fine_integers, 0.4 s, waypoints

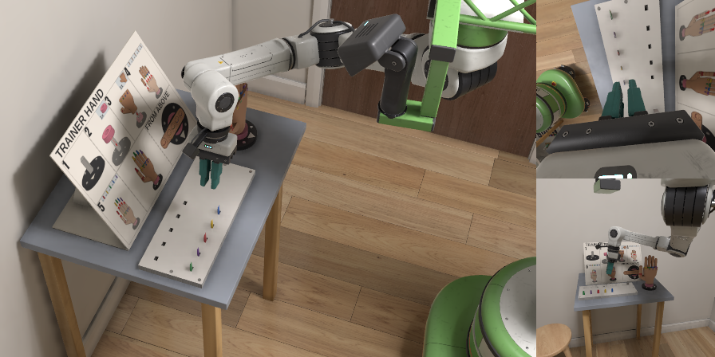R 801 97 146, 2 21 -98, 99 -13 0, 14. Base. Camera 461 1322 1641, 11 -64 -76, -98 -20 3
80146,9734,14622,-22494,-19721,-2332,1370,0,0,0

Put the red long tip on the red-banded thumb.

79927,16055,7799,-22664,-19882,-2115,1370,2,-2,2
